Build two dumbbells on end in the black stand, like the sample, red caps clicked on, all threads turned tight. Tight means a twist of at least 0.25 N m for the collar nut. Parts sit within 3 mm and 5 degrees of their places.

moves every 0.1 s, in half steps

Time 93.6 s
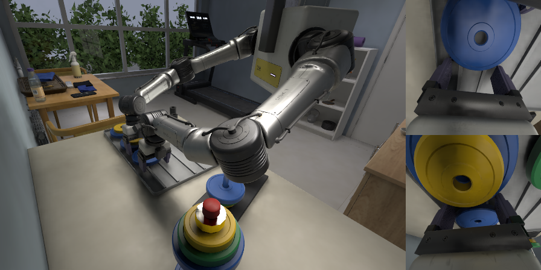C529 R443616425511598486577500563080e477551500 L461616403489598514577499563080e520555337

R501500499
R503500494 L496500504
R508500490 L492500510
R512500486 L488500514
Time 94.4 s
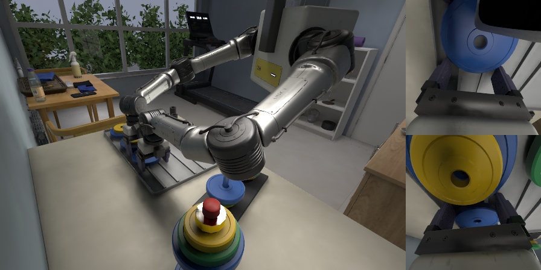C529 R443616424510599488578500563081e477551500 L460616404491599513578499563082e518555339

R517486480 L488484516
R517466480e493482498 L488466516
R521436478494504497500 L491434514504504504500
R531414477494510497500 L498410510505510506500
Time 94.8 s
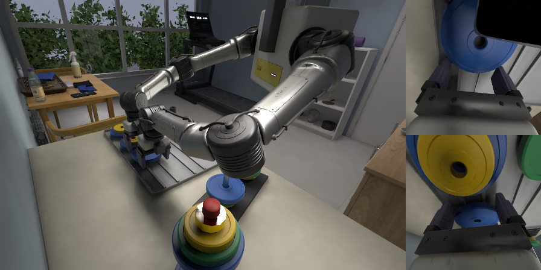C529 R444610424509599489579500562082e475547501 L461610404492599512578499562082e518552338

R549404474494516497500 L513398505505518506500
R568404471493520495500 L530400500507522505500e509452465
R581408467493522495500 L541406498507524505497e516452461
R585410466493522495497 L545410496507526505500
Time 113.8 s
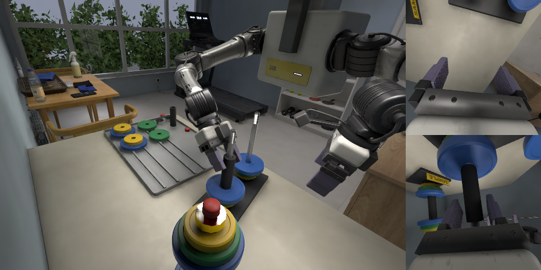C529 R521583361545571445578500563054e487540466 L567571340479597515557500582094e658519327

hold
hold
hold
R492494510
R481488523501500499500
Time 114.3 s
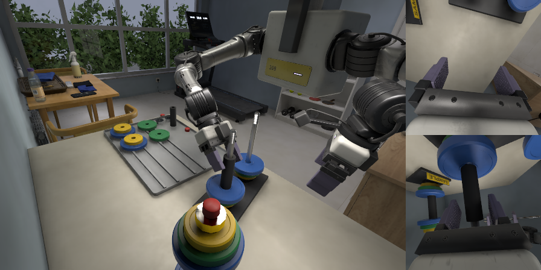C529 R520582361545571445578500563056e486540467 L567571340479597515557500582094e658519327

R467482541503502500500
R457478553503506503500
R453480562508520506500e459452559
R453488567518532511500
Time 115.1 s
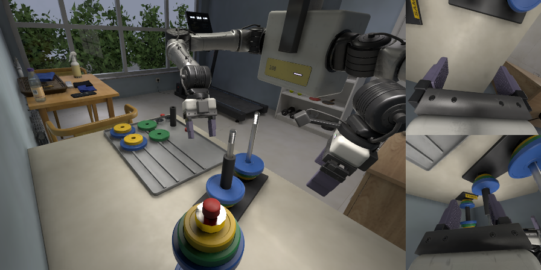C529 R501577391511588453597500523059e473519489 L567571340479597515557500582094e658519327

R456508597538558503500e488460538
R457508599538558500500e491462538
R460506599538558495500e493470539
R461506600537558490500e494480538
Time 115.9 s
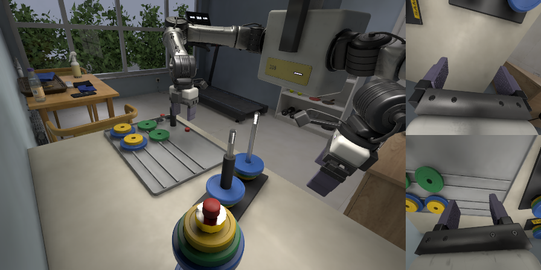C529 R484580434503600503580499439060e469510509 L567571339479597515557500582094e658519327

R467504598530556473500e500500565
R469502593524556470500 Le500500497
R470500592520558468500
R469502591518558467500
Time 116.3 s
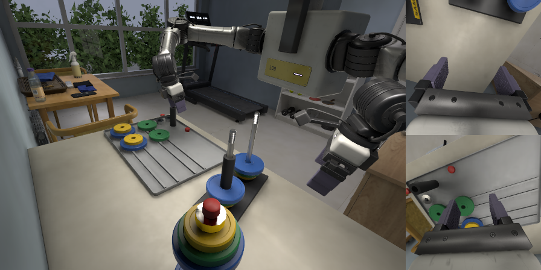C529 R477580454529595514546499411060e470510525 L567571340479597515557500582094e658518327

R470508589514556465500
R469504588510556464500
R471508586505556463500
R471514584502558463500
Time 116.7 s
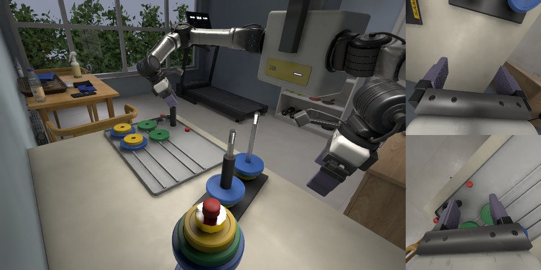C529 R471581474558581502505500400060e474516544 L567571340479597515557500582094e658519327

R469522579497558464500
R468530575495556464500
R471538567490554466500
R475546555487550471500e522530539
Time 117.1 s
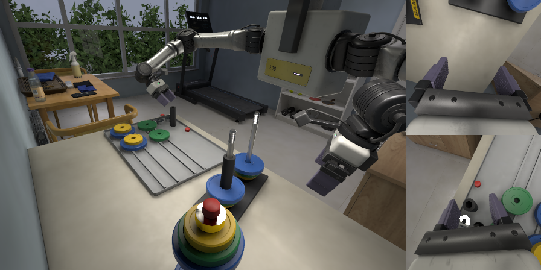C529 R464587490572562471462500407060e480524558 L567571340479597515557500582094e658519327

R481552536488540478500
R488550519491528484500
R494540508495516491500
R498530504497508497500
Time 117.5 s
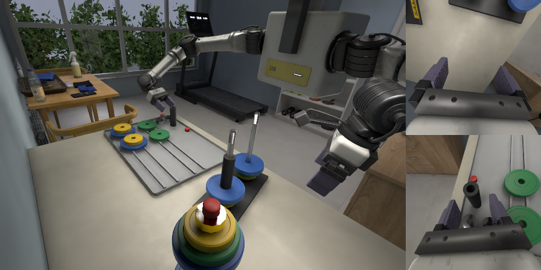C529 R461598496571550450442501418060e482530561 L567571340479597515557500582094e658519327

hold
R500504500
hold
hold
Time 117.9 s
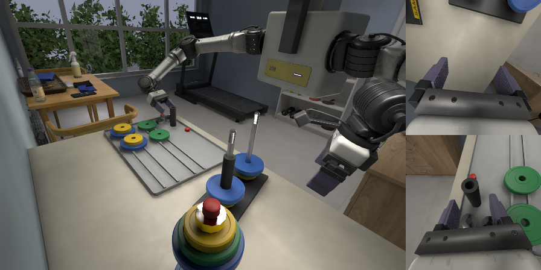C529 R461600496570550449441500419060e483531561 L567571340479597515557500582094e658519327

R509504495
R519506488500498500500
R523508484
R525510483
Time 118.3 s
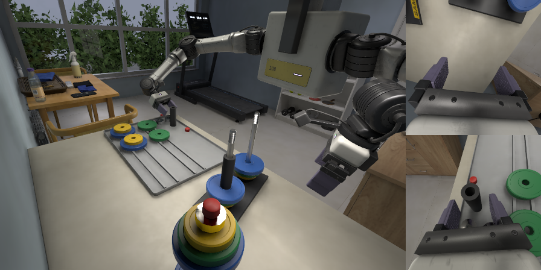C529 R465601493571550450442500419060e483531561 L567571340479597515557500582094e658519327

R523510484
R522508485
R515504489
R509502492
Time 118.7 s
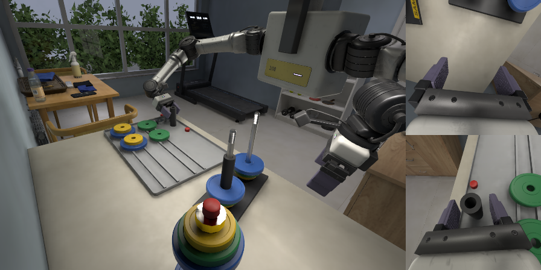C529 R469603490571550450442500419060e483532561 L567571340479597515557500582094e658519327

R504502496
hold
hold
R500500500500500500460
R500500500500500500460
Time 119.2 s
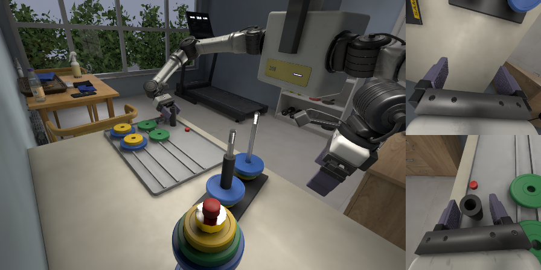C529 R469603490571550450442500419059e483532561 L567571340479597515557500582094e658519327

R500500500500500500460
R500500500500500500460
R500500500500500500460
R500500500500500500463
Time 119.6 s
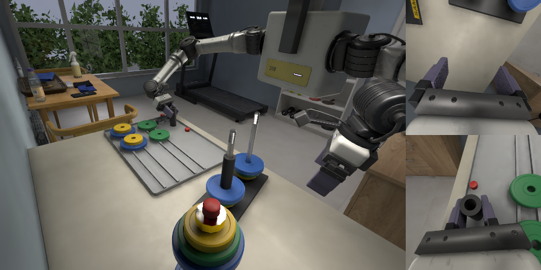C529 R469603490571550450442500419031e483532561 L567571340479597515557500582094e658519327

hold
hold
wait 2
R500484500
R501466499
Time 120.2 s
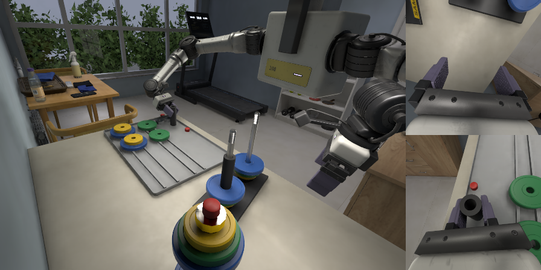C529 R469601490570550450442500419031e483532562 L567571340479597515557500582094e658519327

R510444491500498500500e502472511
R524430476500494500500e502466511
R546426453500492500500e501466510
R567430434499490499500
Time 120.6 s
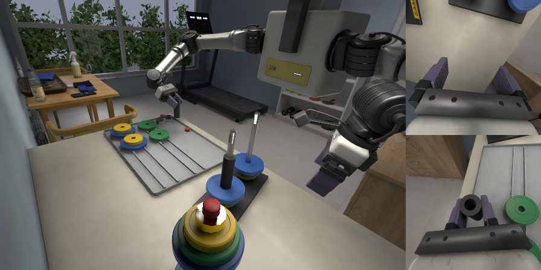C529 R477586483572550453446500416031e484525564 L567571340479597515557500582094e657519327

R579436423499490499500
R582442417500490500500
R582446415500490500500
R585448415499490499500e473486449
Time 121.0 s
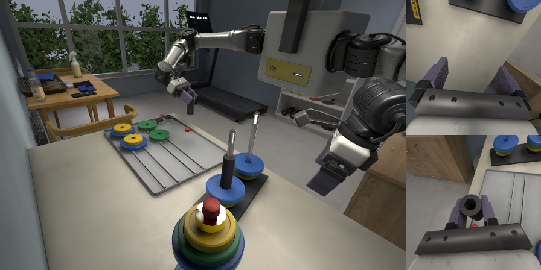C529 R495574465576550459452500412031e481522559 L567571340479597515557500582094e658519327

R583450416499490499500e469480436
R583450416500490500500
R583450413500488500500
R583448413499488499500
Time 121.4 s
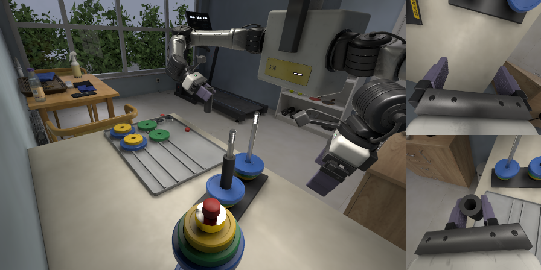C529 R513563446579550466460500408031e474518544 L567571340479597515557500582094e657518327

R583450416499490499500e475476398
R583448416500490500500
R583448416500490500500e487488388
R583448413499490499500e494496386
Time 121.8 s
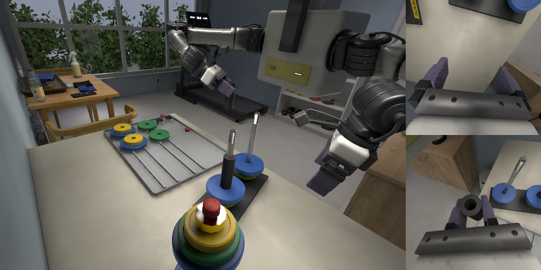C529 R531552428582550472468500405031e469514521 L567571340479597515557500582094e657518327

R583450413499490499500
R583450413500490500500e510490380
R582450415500490500500e518494380
R583448416499490499500e527486384
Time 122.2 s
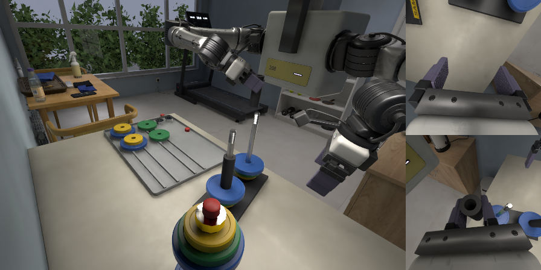C529 R549540410584550479476501403031e471512495 L567571340479597515557500582094e657519327

R582450417499492499500e533496388
R576456423500492500500
R562464435500494500500
R546480450499496499500
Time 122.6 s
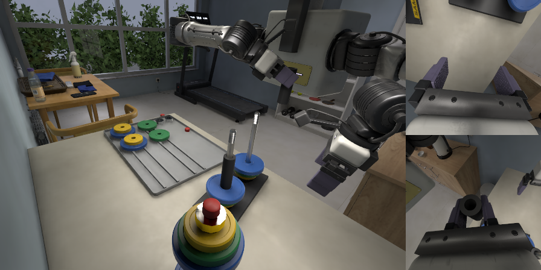C529 R565532395585550484481501402031e480509472 L567571339479597515557500582094e657518327

R528496469499498499500
R516510482
hold
hold
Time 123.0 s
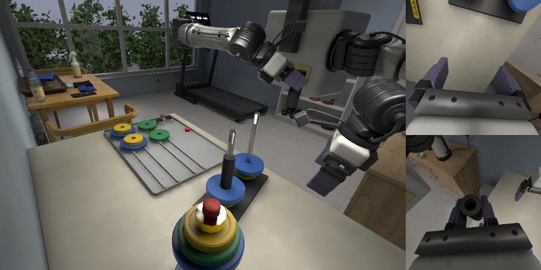C529 R568533391585550484482500402031e483510466 L567571340479597515557500582094e657518327

hold
hold
R500500500 B501501499
B506501489
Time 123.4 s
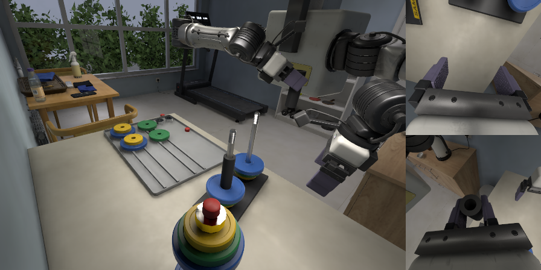C529 R568533391585550484481500402031e483510466 L566571339479597515557500582094e657518326

B514502472
B521504456
B525505449
B524506452
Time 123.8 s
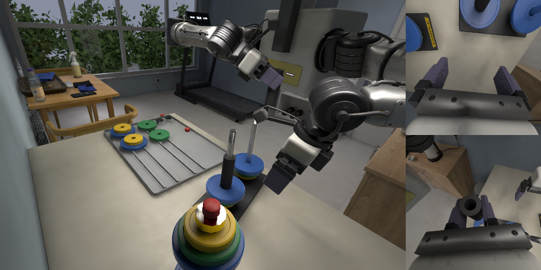C529 R550533390582550473469500405031e477510475 L542571339481597518567500574094e634518316

B517505464
B508502483
hold
hold
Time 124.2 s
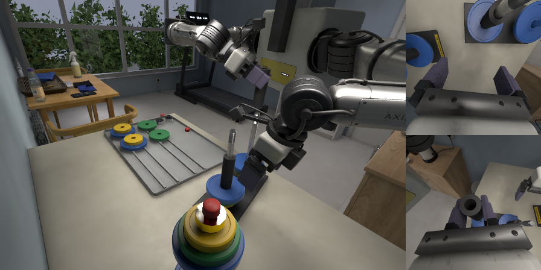C529 R544533391581550469464500407031e474510480 L534571340482597519571499571094e620518310

hold
hold
hold
hold
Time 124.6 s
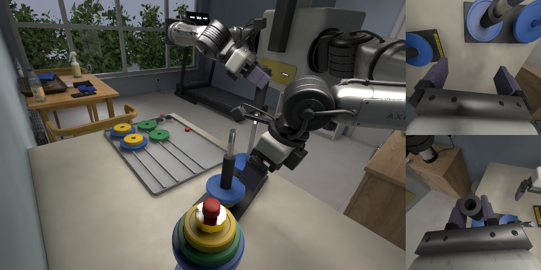C529 R544533391581550469464500407031e474510480 L534571340482597518571500571094e621518311

R503508500
R504516502
R504522502
R500524500
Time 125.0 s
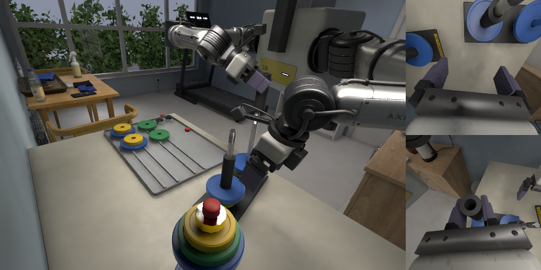C529 R545537391581550469465500407031e474512480 L534571340482597518571500571094e621518311

R500520500
R500516500
R500514500
R499512499
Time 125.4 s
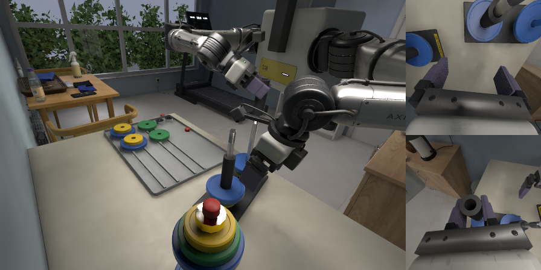C529 R545540391581550469464500407031e474514480 L534571340482597518571500571094e621518311

R500510500
R500508500
hold
R500500500
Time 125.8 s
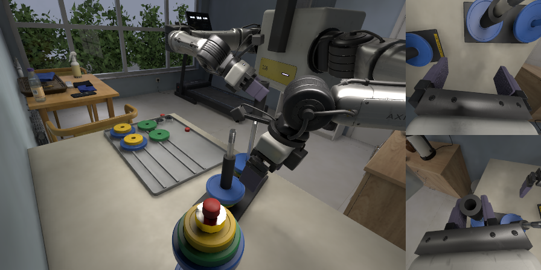C529 R545542391581550469464500407031e474515479 L534571340482597518571500571094e621518311

hold
hold
R500512500
R500528500
R500552500
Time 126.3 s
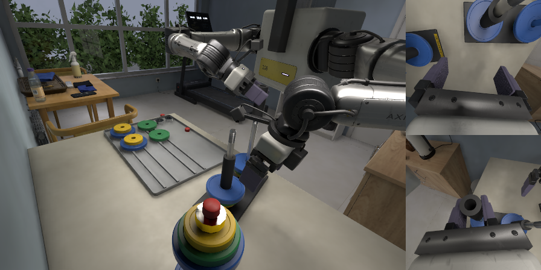C529 R545546391581550469464500407031e474517479 L534571340482597518571500571094e621518311

R500570500
R500584500e506550497
R500590500e507552499
R500592500e508554500
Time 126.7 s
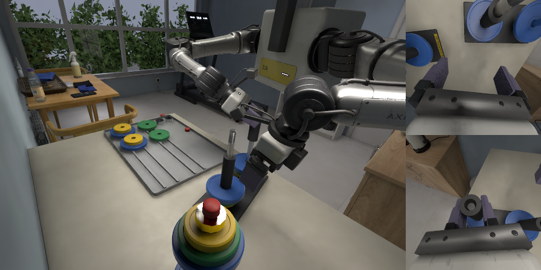C529 R545565391581550469464500407031e475528479 L534571340482597518571500571094e621518311

R501590501e511554498
R501580501
R500566500
R500546500
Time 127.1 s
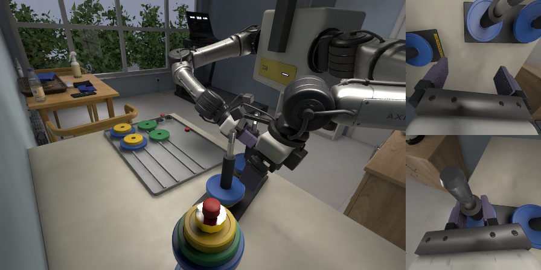C529 R545581391581550469464500407031e478539479 L534571340482597518571500571094e621518311

R501528499
R500514500
R500508500
R500506500
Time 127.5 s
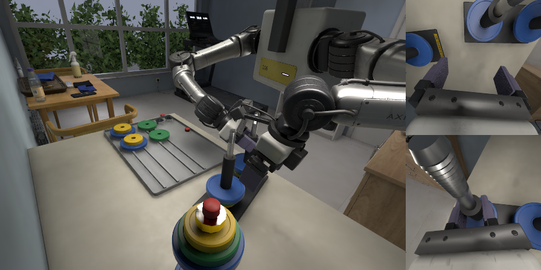C529 R545584391581550469464500407031e479542479 L534571340482597518571500571094e621518311

R500504500500500500525
hold
hold
hold
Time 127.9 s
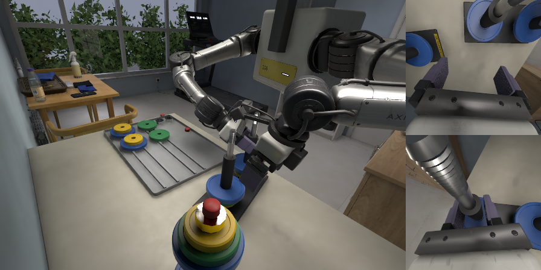C529 R545584391581550469464500407044e479542479 L534571340482597518571500571094e621518311

hold
hold
hold
hold
R488496505
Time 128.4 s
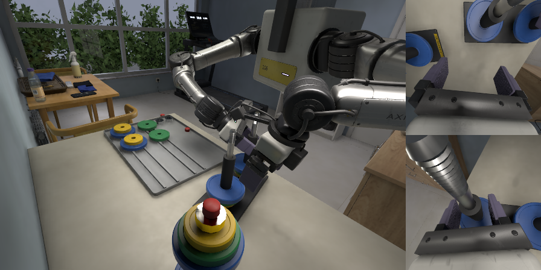C529 R545584391581550469464500407056e479543479 L534571340482597518571500571094e621518311

R473492511499500501500
R452484519499498501500
R437480525500494503500
R426486532503482506500e486476521
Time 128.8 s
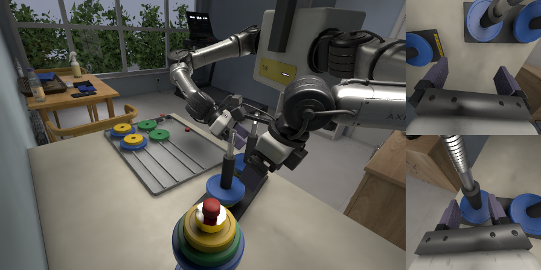C529 R535581395581551471466499406056e476541485 L534571340482597518571500571094e621518311

R422496536504468513500
R415504540503452519500
R404512547503442524534
R400518551500438527500
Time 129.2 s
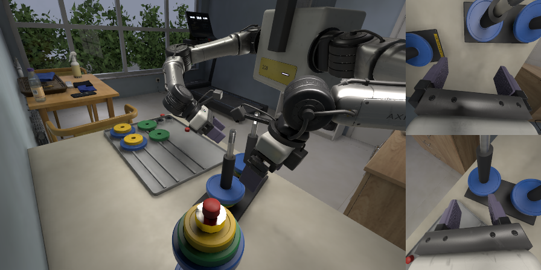C529 R516582404579562498498499400056e475534484 L534571340482597518571500571094e621518311

R397522551497438527500
R396522549495438527500e503470476
R396522549493436525500e502470482
R394524548489436524500e499472487
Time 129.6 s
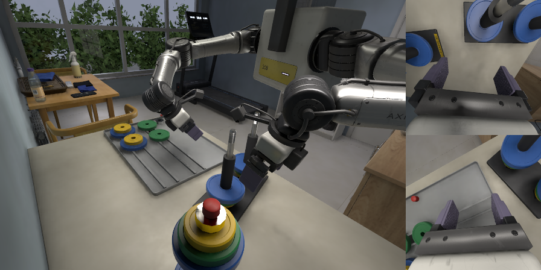C529 R494586414559576527543499410072e475528480 L534571340482597518571500571094e621518311

R393524546486436523500
R393524546483436523500
R392522545481438520500
R392522542479438516500
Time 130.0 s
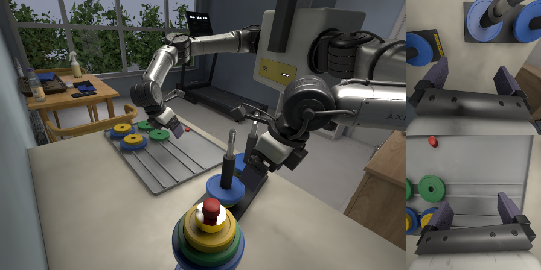C529 R471591424531587538579499439090e474525482 L534571340482597518571500571094e621518311

R393522540478436515500e488486535
R395524539475436512500e487490539
R396522538476438509500e488494543
R405526535476442506500
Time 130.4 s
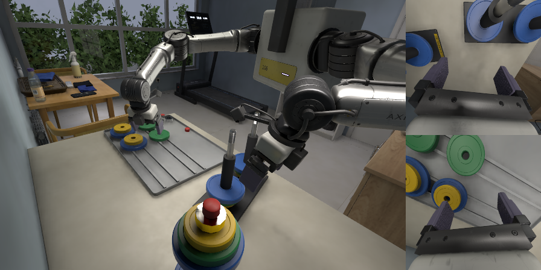C529 R448596433507595531598499482090e471523490 L534571340482597518571500571094e621518311

R417530530479448503500
R437536523483460502500
R455538514487472501500
R477534507493484501500
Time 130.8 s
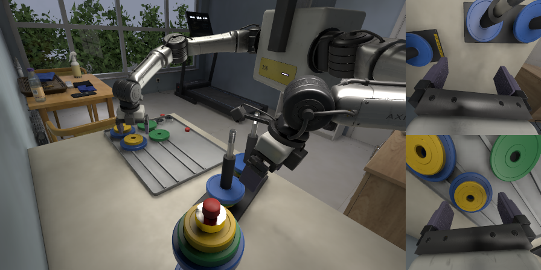C529 R434603438498598519599499513090e470528496 L534571340482597518571500571094e621518311

R491526502497492500500
R497514500
hold
hold
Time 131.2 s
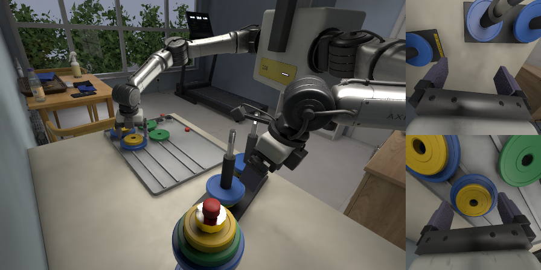C529 R432607439498598518599499517090e471530496 L534571340482597518571500571094e621518311

R500500500
R500502500
R499508499499502501500
R497514497
R499520499
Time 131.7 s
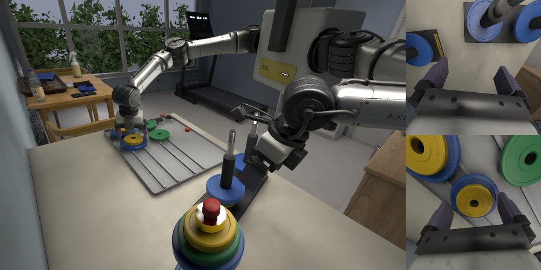C529 R432608438497599517599500516090e471531496 L534571340482597518571500571094e621518311

R500524500
R500520500
R500512500
R500506500
